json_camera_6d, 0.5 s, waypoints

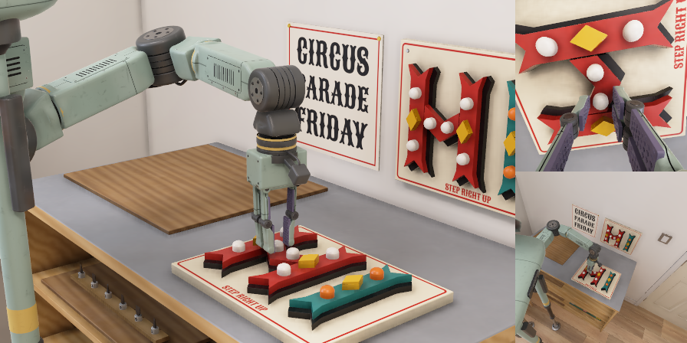R 32 106 1308, 1 95 30, -89 15 -44, 30. Base. Camera 556, -1 -95 -30
{"arm": {"position": [0.032, 0.106, 1.308], "rotation": [0.460, 0.259, -0.849, -0.888, 0.146, -0.437], "gripper": 0.030}, "base": [0.000, 0.000, 0.000]}

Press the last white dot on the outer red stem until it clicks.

{"arm": {"position": [0.049, 0.092, 1.280], "rotation": [0.460, 0.258, -0.849, -0.888, 0.145, -0.437], "gripper": 0.030}, "base": [0.000, 0.000, 0.000]}
